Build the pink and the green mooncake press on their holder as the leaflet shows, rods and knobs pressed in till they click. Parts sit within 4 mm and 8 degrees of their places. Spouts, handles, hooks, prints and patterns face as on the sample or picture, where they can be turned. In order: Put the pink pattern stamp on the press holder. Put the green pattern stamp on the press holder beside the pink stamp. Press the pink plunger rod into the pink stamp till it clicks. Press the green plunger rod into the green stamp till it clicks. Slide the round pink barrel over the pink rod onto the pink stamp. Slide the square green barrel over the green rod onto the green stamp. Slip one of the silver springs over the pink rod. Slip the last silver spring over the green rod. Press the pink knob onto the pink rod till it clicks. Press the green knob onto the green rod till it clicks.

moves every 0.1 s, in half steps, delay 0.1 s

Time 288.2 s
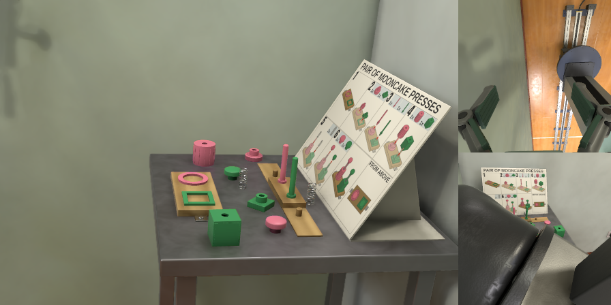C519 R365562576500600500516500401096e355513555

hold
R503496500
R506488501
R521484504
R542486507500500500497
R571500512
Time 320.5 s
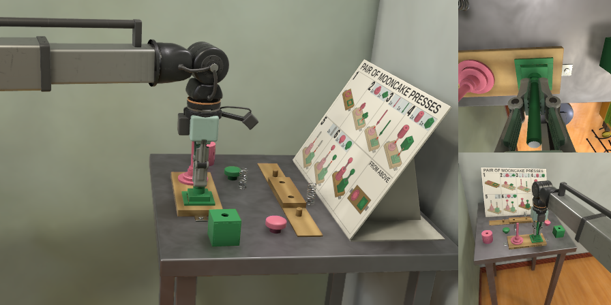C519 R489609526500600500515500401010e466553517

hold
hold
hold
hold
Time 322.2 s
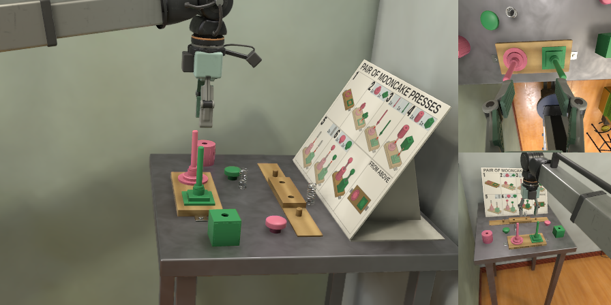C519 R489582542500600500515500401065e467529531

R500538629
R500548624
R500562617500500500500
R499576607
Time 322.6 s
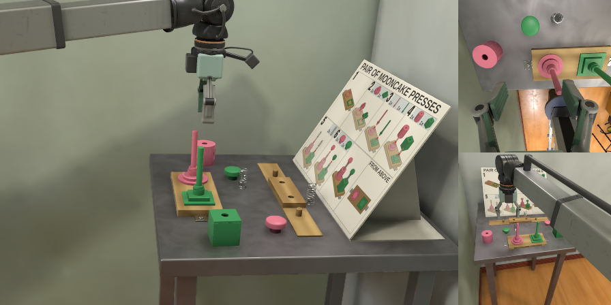C519 R490588565500600500515500401074e468534552

R499584597
R498582587
R499564565
R501544546
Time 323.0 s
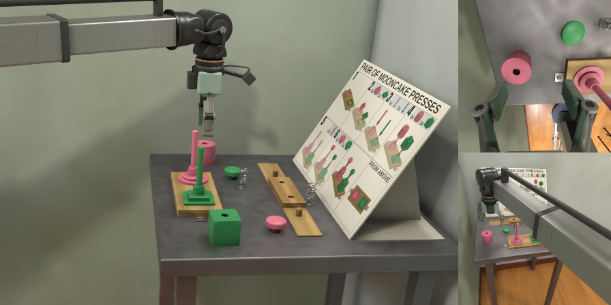C519 R490602583500600499515499401074e469546569

R501522523
hold
hold
hold
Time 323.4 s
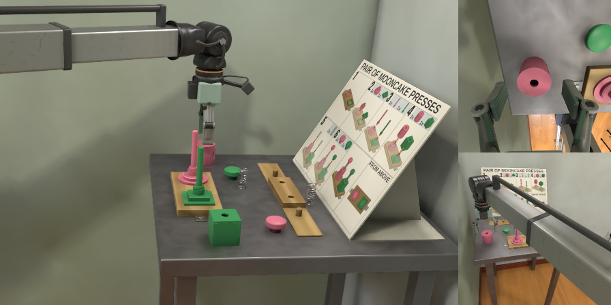C519 R490608589500600500515500401074e470551574

R500508500
R500516500
R500526500
R500530500
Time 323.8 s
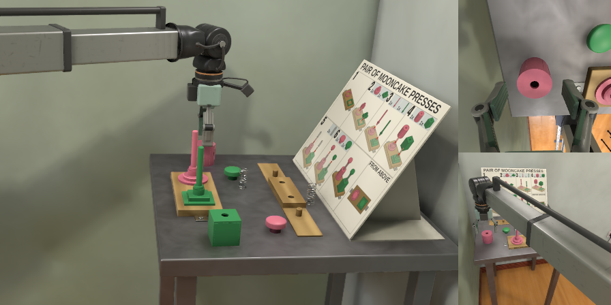C519 R490610589500600500515500401074e469552574

R500526500
R500518500
hold
hold
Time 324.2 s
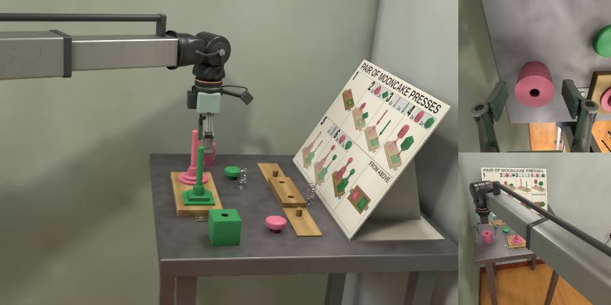C519 R490614589500600500515500401074e469556574

hold
R500500500500500500460
R500500500500500500460
R500500500500500500460
R500500500500500500460
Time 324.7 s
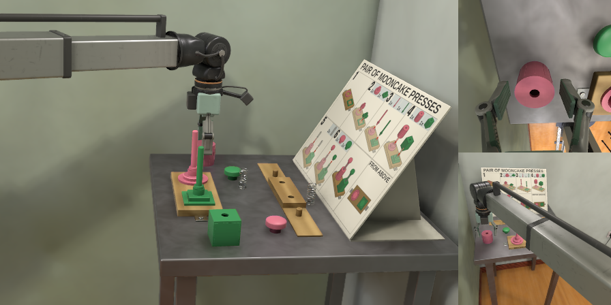C519 R490614589500600500515500401059e469557574

R500502500500500500490
R500500500500500500490
R500498500500500500490
R502490499
R499476496
R499452483
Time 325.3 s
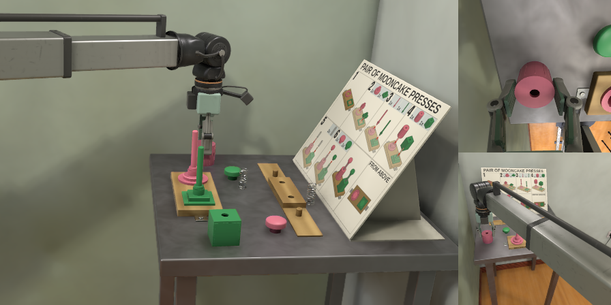C519 R490614589500600500515500401050e469556574

R496432470500498500500
R494414448500496500500
R493406434500496500500
R491402422500496500500
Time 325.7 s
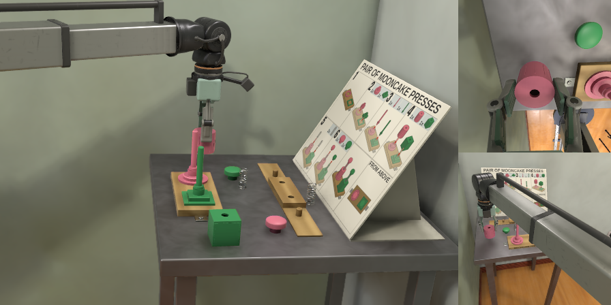C519 R489603584500600500516500401050e469547570

R491404417500496500500
R490410412500494500500
R491420410500494500500
R491444410498494501500
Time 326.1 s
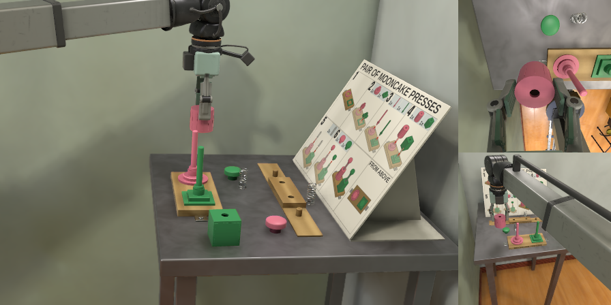C519 R488586569500600500519500402050e466532556

R490470412498494501500
R493494431
R495506453
R497508477
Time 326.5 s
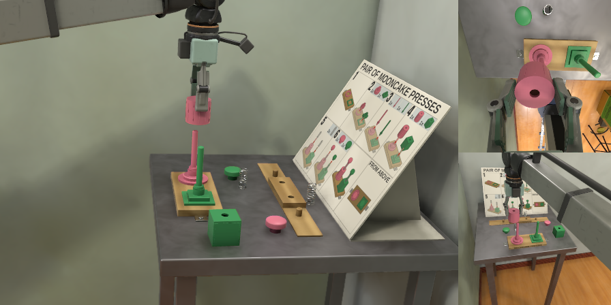C519 R486578554500600500523500403050e464525542

hold
hold
hold
R500512500
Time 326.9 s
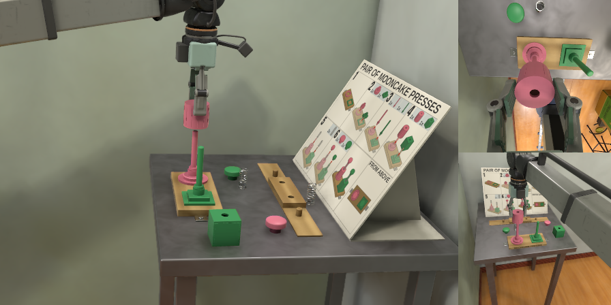C519 R485579551500600500523500403050e463526540

R500528500
R500552500
R500566500
R500568500
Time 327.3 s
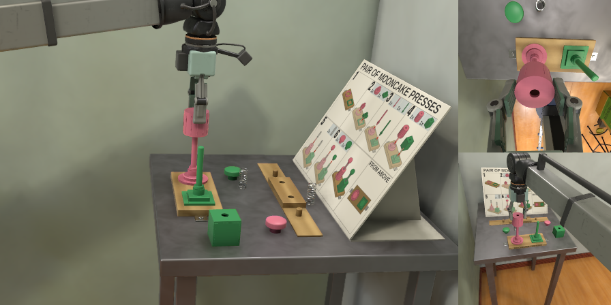C519 R485585551500600500523500403050e463530540

R500558500
R500554500
R500554500
R500558500
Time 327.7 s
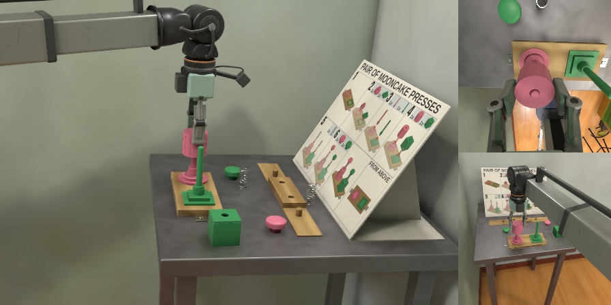C519 R485596551500600500523500403050e463540540

R500558500
R500550500
R500540500
R500526500
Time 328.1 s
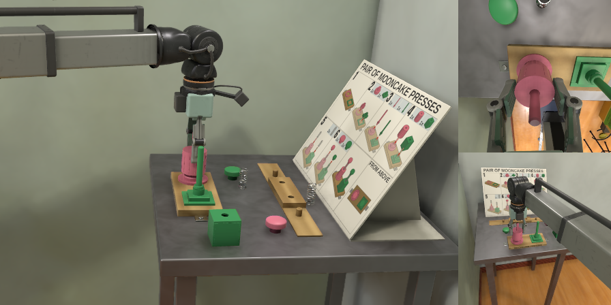C519 R485606551500600500523500403050e463549540

R500516500
hold
hold
hold
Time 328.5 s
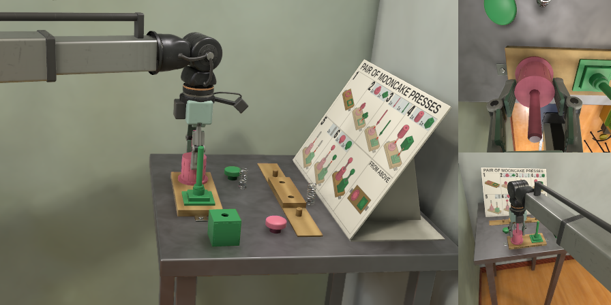C519 R485609551500600500523500403050e463552540

R500502500500500500518
hold
hold
hold
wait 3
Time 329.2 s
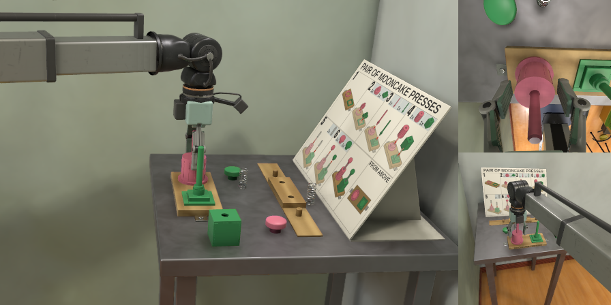C519 R485609551500600500523500403068e463552539

hold
R500494500
R500484500
R500462497
R502438496
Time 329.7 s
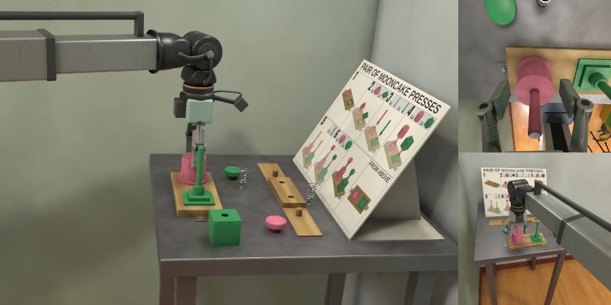C519 R485608551500600500523500403068e463552539

R503414487
R507400477
R513404459
R519422438
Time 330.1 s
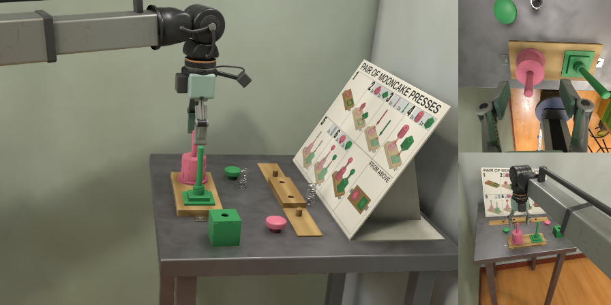C519 R486592548500600500523500403068e464540538

R525450417500500500504
R532478397500502500500
R533500385500502500506
R535512378
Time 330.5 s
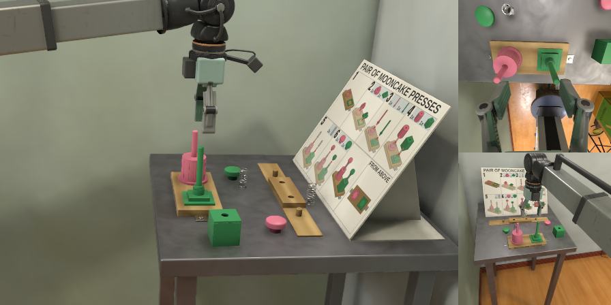C519 R491584533500600500522500402072e467530526

R535524381500502500500
R536536386
R532554394
R528570402499502498500
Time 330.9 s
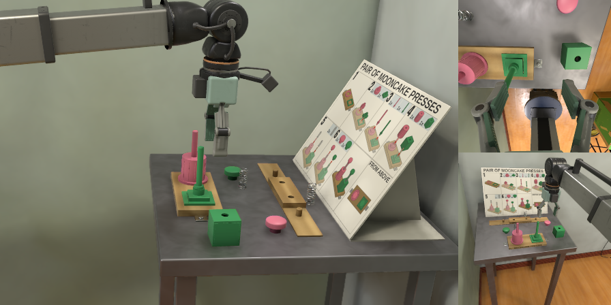C519 R497589512500600501521501402074e472534507

R526580414
R522582425
R519570441
R513550459
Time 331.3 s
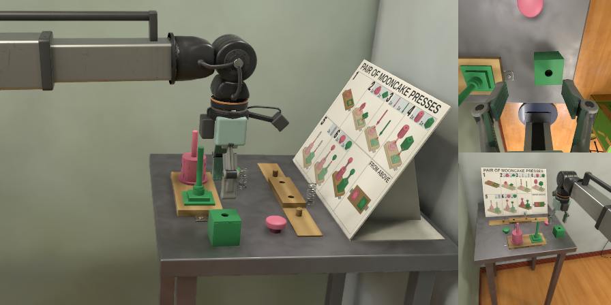C519 R501603497500600500520500402074e476545493

R508530475
hold
hold
hold
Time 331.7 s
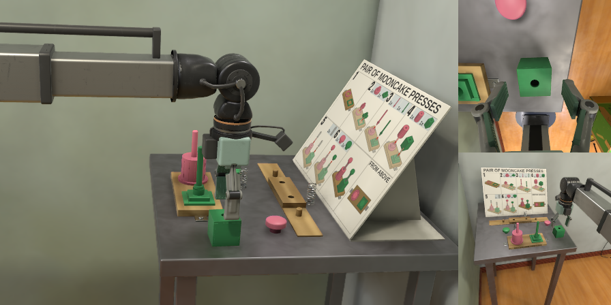C519 R502608492500600500520500402074e477551488

R499506498
R497516500
R500526500
R500532500
R500528500
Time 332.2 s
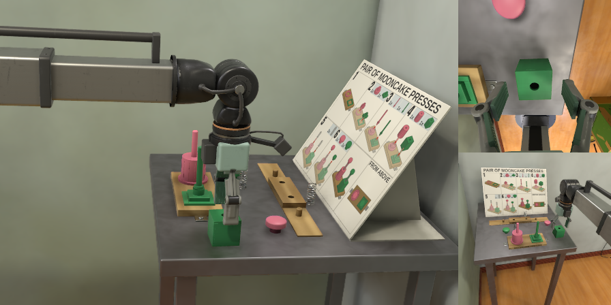C519 R502611492500600500520500402074e477553488

R500518500
hold
hold
hold
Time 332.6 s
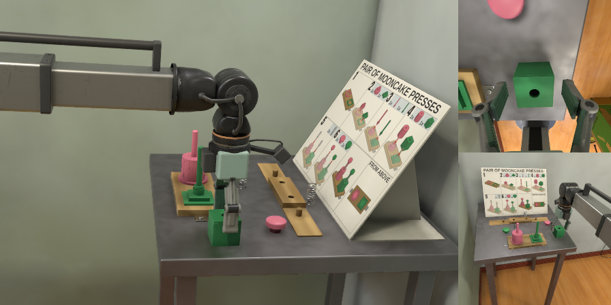C519 R502614492500600500520500402074e477557488

R500500500500500500460
R500500500500500500460
R500500500500500500460
hold
R500500500500500500460
R500502500500500500490
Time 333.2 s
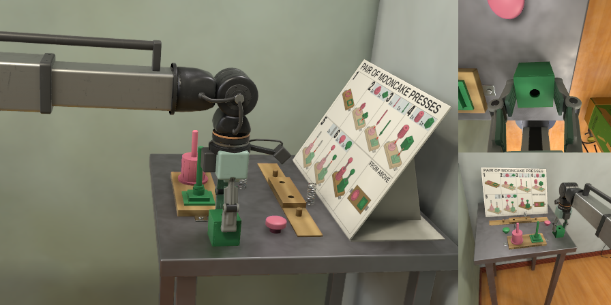C519 R502614492500600500520500402048e477557488

R500500500500500500490
R498490501500500500490
R498476504
R496452514500502500500
R490430526
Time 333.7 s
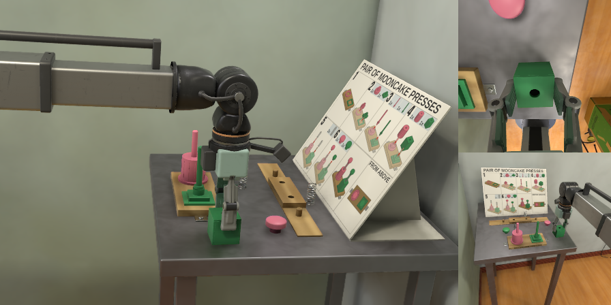C519 R502612493500600500520500402048e477555488

R483410542
R477400555500502500500
R475396564
R472398570500504500500
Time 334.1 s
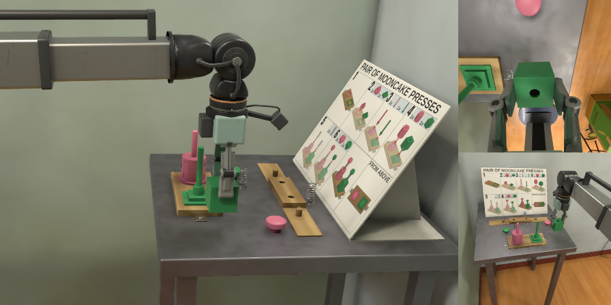C519 R500598499501600500519500402048e475543494

R469408577501504502500
R469424582501504502500
R469452585501504502500
R467478583500504500500
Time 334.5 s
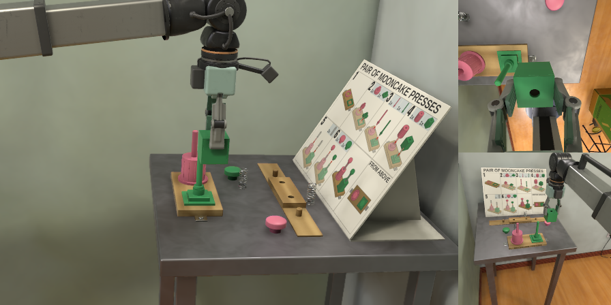C519 R495581512500600500517500401048e471528505

R473498566
R481506546500502500500
R492508525
hold
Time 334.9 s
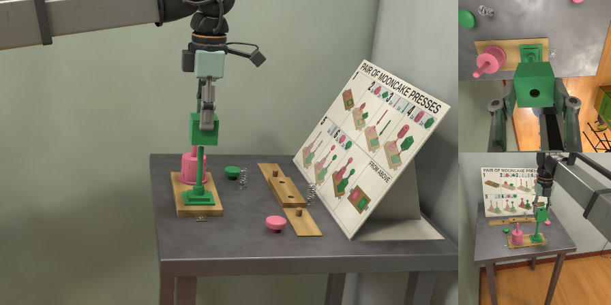C519 R490579525500600500515500401048e466526516

hold
hold
R500512500
R500528500
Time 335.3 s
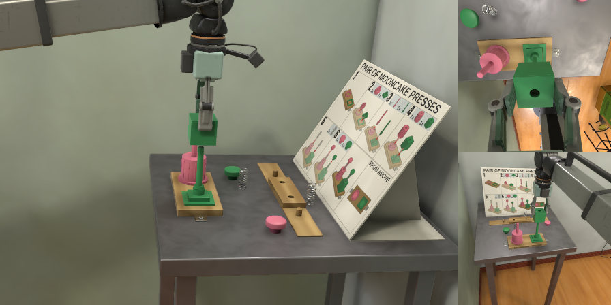C519 R489579526500600500515500401048e466526517

R500550500
R500564500
R500566500
R500558500
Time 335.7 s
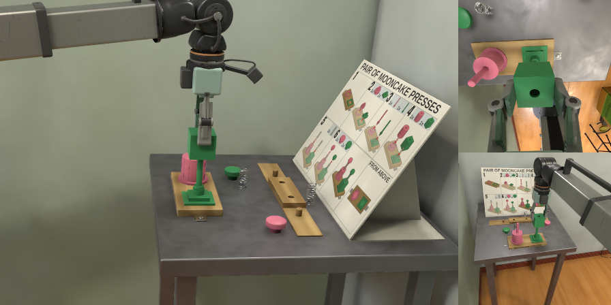C519 R489588526500600500515500401048e466533517

R500552500
R499554498
R500556500
R500558500
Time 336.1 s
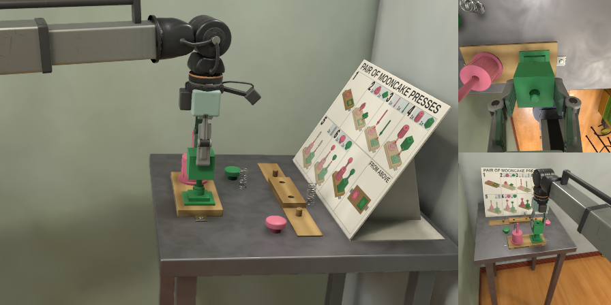C519 R489598526500600500515500401048e466542517

R500550500
R500540500
R500528500
R500518500
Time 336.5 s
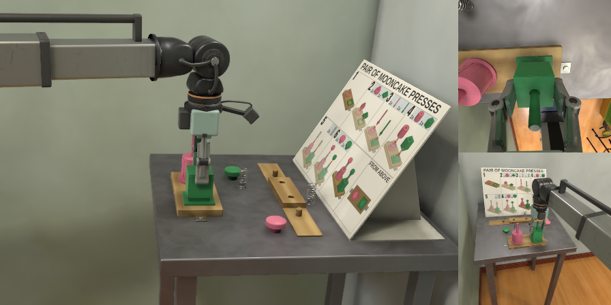C519 R489607526500600500515500401048e466550517

hold
hold
hold
R500500500500500500520
hold
